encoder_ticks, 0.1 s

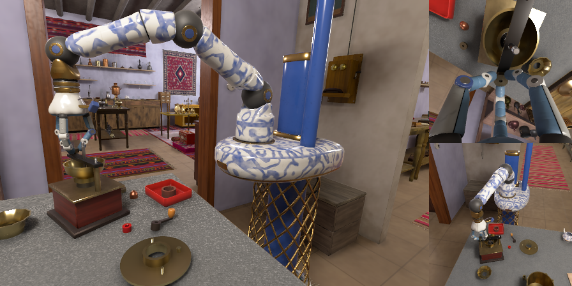R joints -7 54 -31 62 27 71 -31, 647 -87 976, -1 2 -100, 99 13 -1, 19, tips 0 -16 146, 16 8 147, -17 9 147. Torso joints 573. Base. Camera 641 644 1140, -52 -83 -22, -85 53 4
1973,2665,1693,2757,2360,2853,1701,19,0,-16,146,16,8,147,-17,9,147,573,0,0,2048

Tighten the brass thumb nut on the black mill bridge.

1953,2680,1642,2751,2406,2868,1998,4,0,-1,139,-7,1,135,5,-3,133,573,0,0,2048
